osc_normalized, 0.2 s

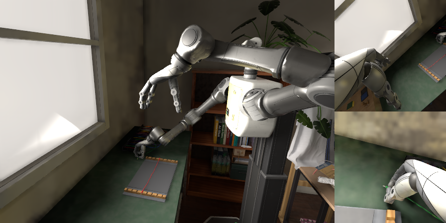R 676 -204 3, 14 27 -95, 89 -46 0, 0, tips 18 43 122, 19 58 123, 7 47 77, -11 44 69. L 482 381 548, 0 0 -100, -94 34 0, 104, tips 9 10 133, 25 -112 135, 6 -113 135, -11 -113 131. Base. Camera 451 1007 718, 2 -96 -29, -100 -3 2

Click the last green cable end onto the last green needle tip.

[0.001, 0.000, 0.049, 0.000, 0.000, 0.000, 1.00, 0.000, 0.000, 0.000, 0.000, 0.000, 0.000, 0.000, 0.000, 0.000, 0.000, 0.000, -0.011, 0.000, 0.000, 0.000, 0.000, 0.000, 0.000, -1.00, 0.000, 0.000, 0.000, 0.000, 0.000, 0.000, 0.000, 0.000, 0.000, 0.000, 0.000, 0.000, 0.000, 0.000, 0.000]
